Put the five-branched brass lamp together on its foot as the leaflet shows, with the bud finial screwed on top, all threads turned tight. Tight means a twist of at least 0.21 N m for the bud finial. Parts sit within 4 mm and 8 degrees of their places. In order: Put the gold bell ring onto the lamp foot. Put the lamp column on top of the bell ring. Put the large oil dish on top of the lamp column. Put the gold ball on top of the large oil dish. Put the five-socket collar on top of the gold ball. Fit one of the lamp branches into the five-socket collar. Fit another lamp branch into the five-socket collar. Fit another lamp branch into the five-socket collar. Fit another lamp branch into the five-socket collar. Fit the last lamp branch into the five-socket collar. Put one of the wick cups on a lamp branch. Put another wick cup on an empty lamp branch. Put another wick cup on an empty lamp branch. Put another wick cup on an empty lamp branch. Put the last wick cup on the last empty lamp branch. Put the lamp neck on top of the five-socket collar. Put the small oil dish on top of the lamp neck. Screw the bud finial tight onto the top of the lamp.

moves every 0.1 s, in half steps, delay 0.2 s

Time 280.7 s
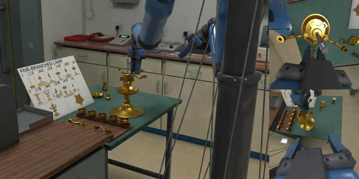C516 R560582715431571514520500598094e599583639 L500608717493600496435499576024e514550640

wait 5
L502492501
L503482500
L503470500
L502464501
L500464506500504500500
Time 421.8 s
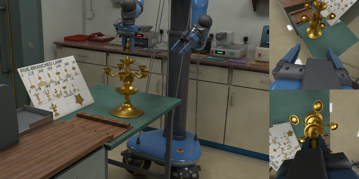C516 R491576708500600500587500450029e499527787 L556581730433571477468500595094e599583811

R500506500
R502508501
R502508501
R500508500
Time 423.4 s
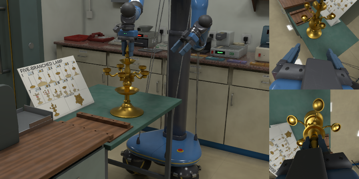C516 R490582708500600499587500450029e499528788 L556581730433571477468501595094e599583811

hold
hold
hold
R502498501500504500505
R502498501500524500500
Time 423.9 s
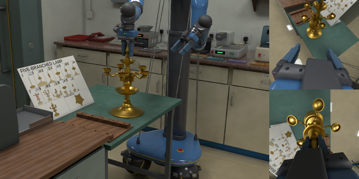C516 R490582708500600500587500450029e499528788 L556581730433571477468500595094e599583811

R502498501500550500500
R502498501500580500500
R502498501500602500500
R502498501500612500500
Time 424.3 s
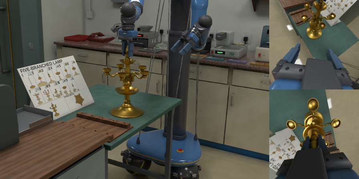C516 R491582708500600500563500422029e500528788 L556581730433571477468500595094e599583811

R502498501500614500500
R502498501500614500500
R502498501500616500500
R502498501500616500500
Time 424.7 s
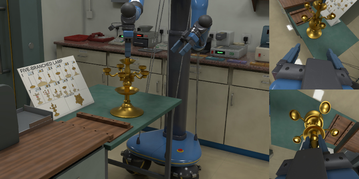C516 R491582708499600500482500402030e500528788 L556581730433571477468500595094e599583811

R502498501500614500500
R502498501500614500500
R502498501500614500500
R502498501500614500500
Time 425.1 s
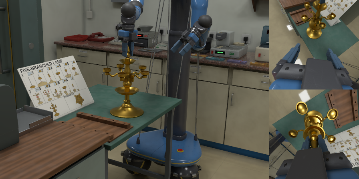C516 R490582708499600500413500450030e500527787 L556581730433571477468500595094e599583811

R502498501500616500500
R502498501500616500500
R502498501500614500500
R502498501500614500500
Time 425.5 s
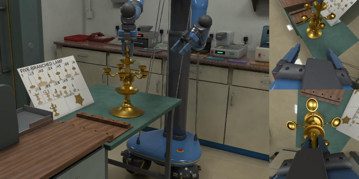C516 R490582708500600501406500534030e499526787 L556581730433571477468500595094e599583811

R502498501500614500500
R502498501500616500500
R502498501500616500500
R502498501500614500500
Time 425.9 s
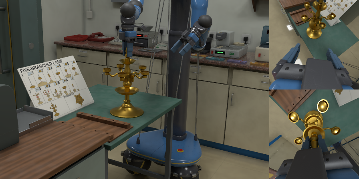C516 R490583708500600500466500594030e499526787 L556581730433571477468500595094e599583811

R502498501500614500500
R502498501500614500500
R502498501500616500500
R502498501500616500500
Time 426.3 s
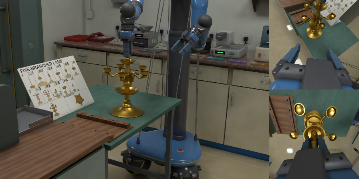C516 R490583708500600500549500587030e499527787 L556581730433571477468500595094e599583811

R502498501500610500500
R502498501500590500500
R502498501500566500500
R502498501500536500500
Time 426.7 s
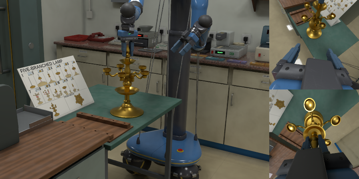C516 R490583708500600500597500526030e499528788 L556581730433571477468500595094e599583811

hold
hold
R502500501500498500510
R502500501500494500508
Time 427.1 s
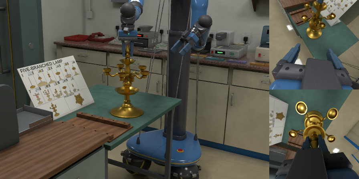C516 R490583708500600500600500510030e499528788 L556581730433571477468500595094e599583811

R502500501500476500500
R502500501500452500500
R502498501500424500500
R500498500500402500500
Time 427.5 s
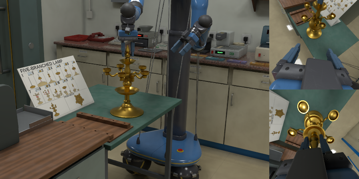C516 R491583708500600500596500529038e499528788 L556581730433571477468500595094e599583811

R500500500500392500500
R499500502500390500500
R499500502500390500500
R500500500500390500500
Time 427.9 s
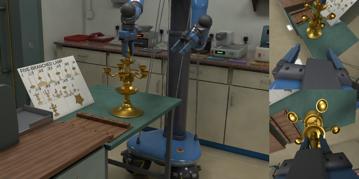C516 R491583708500600500548500588038e499527788 L556581730433571477468500595094e599583811

R500498500499390502500
R500498500499390502500
R500500500500390500500
R500500500500390500500
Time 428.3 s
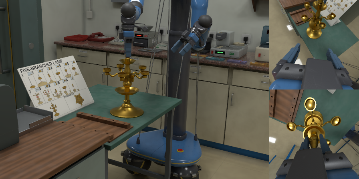C516 R491583708500600500467500594038e500528788 L556581730433571477468500595094e599583811

R500498500500390500500
R500500500500390500500
R500500500500390500500
R500500500500390500500
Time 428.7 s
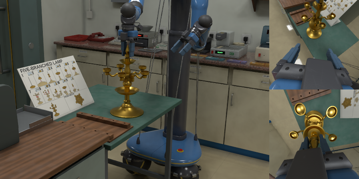C516 R491583708500600500408500538038e499528788 L556581730433571477468500595094e599583811

R500498500500390500500
R500498503500390500500
R500498503499390502500
R500500500499390502500
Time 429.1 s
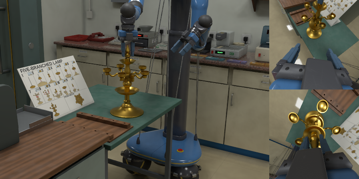C516 R491583708501600500410501457038e499527788 L556581730433571477468500595094e599583811

R500500500502390501500
R500500500502390501500
R500500500500390500500
R500498500500390500500
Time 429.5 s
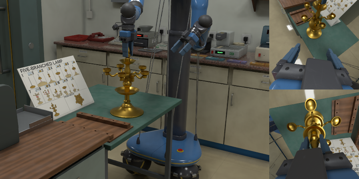C516 R491583708500600500471500404038e499527787 L556581730433571477468500595094e599583811

R500498500500390500500
R502498501500390500500
R502500501498390499500
R500500500500394500500
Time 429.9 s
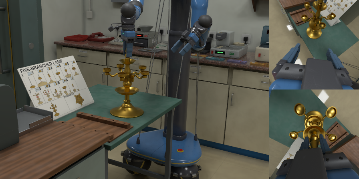C516 R491583708500600500552500415038e499527787 L556581730433571477468500595094e599583811

R500500500500412500500
R500498500500438500500
R500500500500466500500
hold
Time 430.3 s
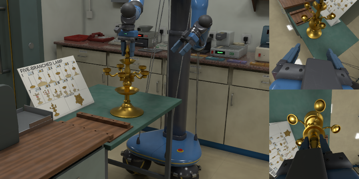C516 R491583708500600500593500464038e499527787 L556581730433571477468500595094e599583811

hold
hold
R499498502500502500488
R499498502500506500500
R500500500500524500500
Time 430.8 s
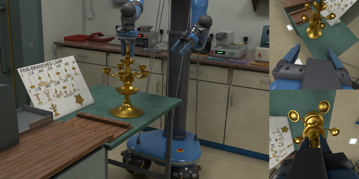C516 R491583708500600500595500469038e499527787 L556581730433571477468500595094e599583811

R500500500500546500500
R500500500500576500500
R500500500500598500500
R498500499500608500495
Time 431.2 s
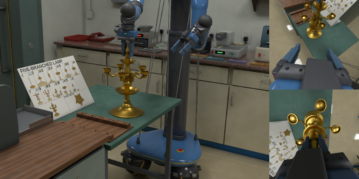C516 R491583708500600500584500445030e499527787 L556581730433571477468500595094e599583811

R498500499500610500500
R497500500499610502500
R497500500500610500500
R497500500500610500500
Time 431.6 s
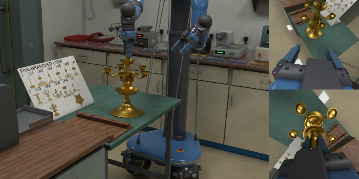C516 R491583708500600500518500402030e499527787 L557581730433571477468500595094e599583811

R497500500500612500500
R496500502500612500500
R496500502500610500500
R496500502500610500500
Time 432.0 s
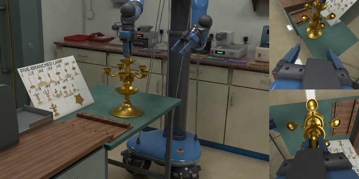C516 R491583708500600500438500421030e499527787 L557581730433571477468500595094e599583811

R496500505500612500500
R496500505500610500500
R496500505500610500500
R498500506500612500500
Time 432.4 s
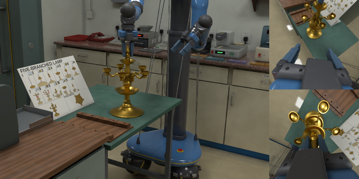C516 R490583708500600499400500493030e499528788 L557581730433571477468500595094e599583811

R498500506501610498500
R498500506501610498500
R499500507501610498500
R500500506500610500500
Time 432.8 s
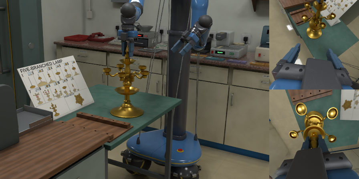C516 R490583708500600499428500569030e499528788 L557581730433571477468500595094e599583811

R500500506500612500500
R500500506501610498500
R500500506501610498500
R502500504500610500500
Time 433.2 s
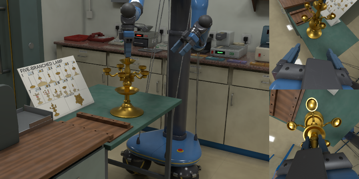C516 R490583708500600499504501600030e499528788 L556581730433571477468500595094e599583811

R502500504500610500500
R502500504500610500500
R503500503500606500500
R503500503500588500500
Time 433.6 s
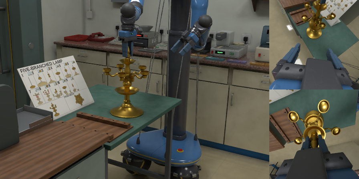C516 R490583708500600500577500564030e499528788 L556581730433571477468500595094e599583811

R502500501500564500500
R502500501501534498500
hold
hold
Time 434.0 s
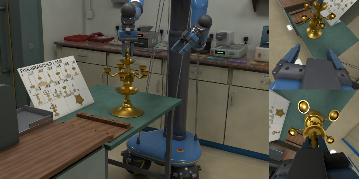C516 R490583708500600500599500511030e499527788 L556581730433571477468500595094e599583811

R502500501500498500510
R502500501500494500507
R502500501500476500500
R502500501500452500500
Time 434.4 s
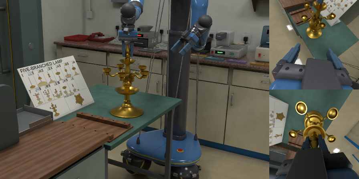C516 R490583708500600500599500510030e500527788 L556581730433571477468500595094e599583811

R502498501500424500500
R500498500500402500500
R500500500500392500500
R499500502500390500500
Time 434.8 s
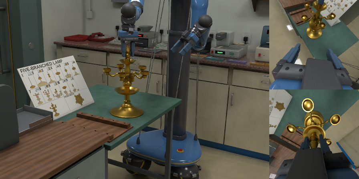C516 R491583708500600500585500552037e500528788 L557581730433571477468500595094e599583811

R499498502500390500500
R500498500500390500500
R500500500500390500500
R500500500500390500500
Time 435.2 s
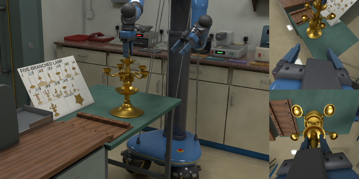C516 R491583708500600500519500598037e499528788 L556581730433571477468500595094e599583811

R500500500500390500500
R500498500500390500500
R499498502502390501500
R499498502499390502500
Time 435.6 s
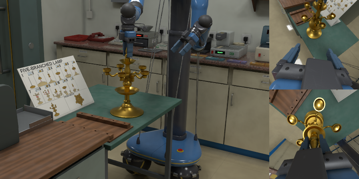C516 R491583708500600500440500580037e499528788 L556581730433571477468500595094e599583811

R502500501500390500500
R502500501500390500500
R500498500500388500500
R499500502500390500500
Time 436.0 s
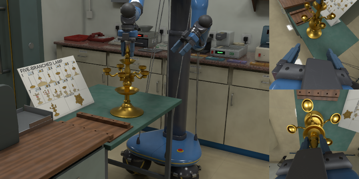C516 R491583708500600500400500509037e499528788 L556581730433571477468500595094e599583811

R500500500499390502500
R500500500499390502500
R502500501500390500500
R500498500500390500500
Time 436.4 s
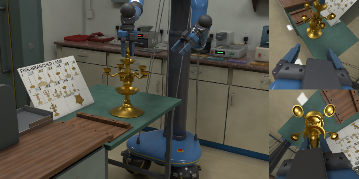C516 R491583708500600499427500432037e499529788 L556581730433571477468500595094e599583811

R500498500500390500500
R500500500500390500500
R500500500499390502500
R500498500499390502500
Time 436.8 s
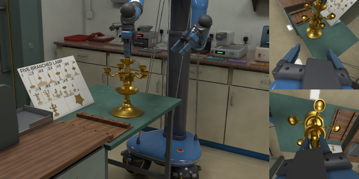C516 R491583708501600500502500400037e499528788 L556581730433571477468500595094e599583811

R502500501500390500500
R500500500500392500500
R499500502500412500500
R499498502500438500500
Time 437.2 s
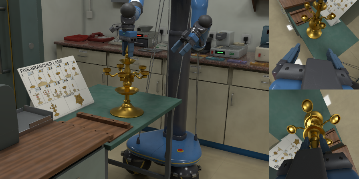C516 R491583708501600500576500434037e499527788 L556581730433571477468500595094e599583811

R500498500500468500500
R500498500500490500500
hold
hold
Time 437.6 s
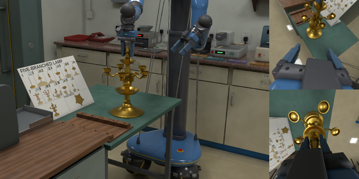C516 R490583708500600500595500468037e499527787 L556581730433571477468500595094e599583811

R500500500500502500489
R500500500500506500500
R500500500500524500500
R502500501500546500500
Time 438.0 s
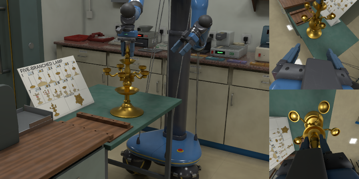C516 R490583708500600500594500467037e499527787 L556581730433571477468500595094e599583811

R502500501500574500500
R500500500500598500500
R500500500500608500500
R499500502500610500495
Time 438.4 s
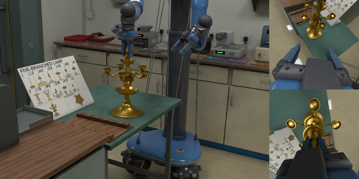C516 R491583708501600500564500423030e499527788 L556581730433571477468500595094e599583811

R499500502500610500500
R499500502500610500500
R499500502500612500500
R499500502500612500500
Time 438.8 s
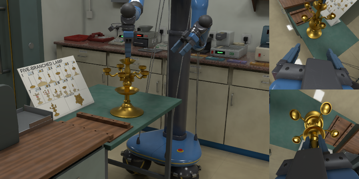C516 R491583708500600500487500401029e499528788 L557581730433571477468500595094e599583811

R497500503500610500500
R499500504500610500500
R499500504500610500500
R499500504500610500500
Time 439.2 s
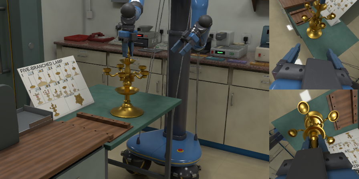C516 R491583708500600499417499444029e499528788 L557581730433571477468500595094e599583811

R499500504501610498500
R499500504501610498500
R500500506501610498500
R500500506500610500500
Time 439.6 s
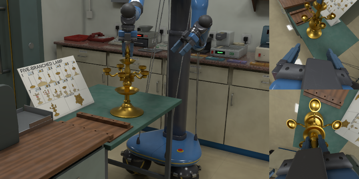C516 R490583708500600499403500524029e499528788 L556581730433571477468500595094e599583811

R500500506501610498500
R500500506501612498500
R502500504500610500500
R502500504500610500500
